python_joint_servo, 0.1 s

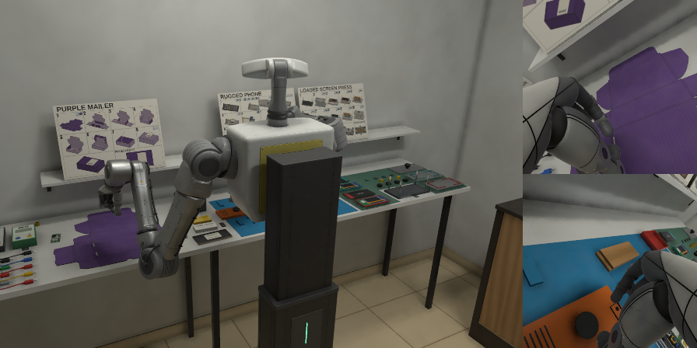R joints 82 30 -105 114 62 -97 167, 555 -85 70, 0 0 -100, 51 -86 0, 25, tips 15 22 122, 17 79 124, 7 47 80, -11 44 71. L joints 5 20 21 136 19 -108 10, 456 461 154, 0 0 -100, -97 -24 0, 4, tips 17 -36 122, 19 -66 124, 7 -47 81, -11 -43 71. Torso joints 819. Base. Camera -1135 665 896, 83 -43 -35, -45 -89 2
right.servo_j([1.436, 0.526, -1.834, 1.990, 1.085, -1.698, 2.907])
right.gripper.move(0.025)
right.move_thumb(0.015, 0.022, 0.122)
right.move_index(0.017, 0.079, 0.124)
right.move_middle(0.007, 0.047, 0.080)
right.move_ring(-0.011, 0.044, 0.071)
left.servo_j([0.081, 0.349, 0.360, 2.371, 0.330, -1.877, 0.179])
left.gripper.move(0.004)
left.move_thumb(0.017, -0.036, 0.122)
left.move_index(0.019, -0.066, 0.124)
left.move_middle(0.007, -0.047, 0.081)
left.move_ring(-0.011, -0.043, 0.071)
torso.move(0.819)
base.move(0.000, 0.000, 0.000)

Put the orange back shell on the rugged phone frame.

right.servo_j([1.435, 0.524, -1.834, 1.987, 1.085, -1.698, 2.906])
right.move_middle(0.007, 0.047, 0.079)
right.move_ring(-0.011, 0.044, 0.070)
left.servo_j([0.081, 0.350, 0.360, 2.370, 0.331, -1.876, 0.179])
left.move_index(0.019, -0.066, 0.123)
left.move_middle(0.007, -0.046, 0.080)
left.move_ring(-0.011, -0.043, 0.072)
